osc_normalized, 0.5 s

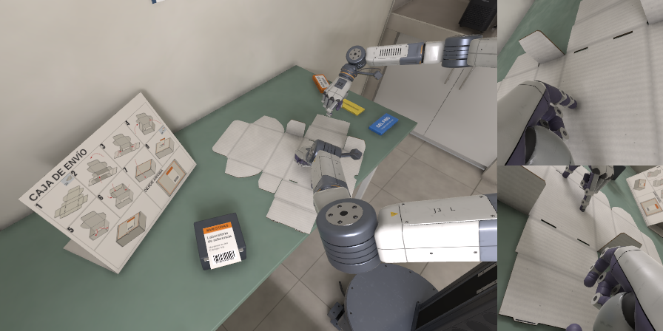R 564 -333 37, 2 12 -99, 16 98 12, 29, tips 16 17 107, 16 77 108, 6 44 74, -10 40 66, -21 39 59. L 532 -28 12, 2 -2 -100, -58 81 -2, 75, tips 15 16 121, 15 -104 124, 6 -44 74, -10 -40 66, -21 -39 60. Base. Camera 376 631 764, 34 -57 -75, -86 -51 0

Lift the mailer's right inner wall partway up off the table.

[0.003, 0.044, -0.173, 0.000, 0.000, 0.000, 0.41, 0.000, 0.000, 0.000, 0.000, 0.000, 0.000, 0.000, 0.000, 0.000, 0.000, 0.000, 0.000, 0.000, 0.000, 0.000, 0.000, 0.000, 0.000, 0.000, 0.000, 0.000, -0.25, 0.000, 0.000, 0.000, 0.000, 0.000, 0.000, 0.000, 0.000, 0.000, 0.000, 0.000, 0.000, 0.000, 0.000, 0.000, 0.000, 0.000, 0.000]
